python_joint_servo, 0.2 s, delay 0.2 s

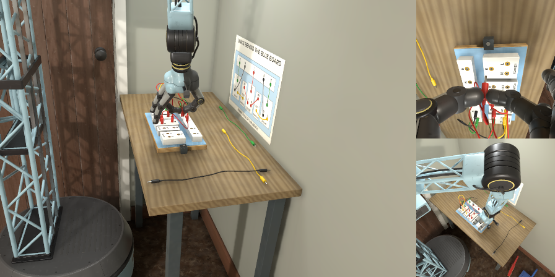R joints 51 69 15 117 -125 -1 -97, 476 -214 146, 10 26 -96, -99 5 -9, 3, tips 0 -15 159, 30 94 176, 0 11 161, -30 100 175. Torso joints 903. Camera 264 -1342 616, 24 86 -44, 97 -23 8
arm.servo_j([0.884, 1.207, 0.257, 2.047, -2.184, -0.026, -1.698])
arm.gripper.move(0.003)
arm.move_thumb(0.000, -0.015, 0.159)
arm.move_index(0.030, 0.094, 0.176)
arm.move_middle(0.000, 0.011, 0.161)
arm.move_ring(-0.030, 0.100, 0.175)
torso.move(0.903)

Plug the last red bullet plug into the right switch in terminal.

arm.servo_j([0.797, 1.287, 0.090, 1.888, -2.300, -0.580, -1.613])
arm.gripper.move(0.000)
arm.move_thumb(0.000, 0.001, 0.148)
arm.move_middle(0.000, -0.014, 0.144)
arm.move_ring(-0.030, 0.099, 0.175)
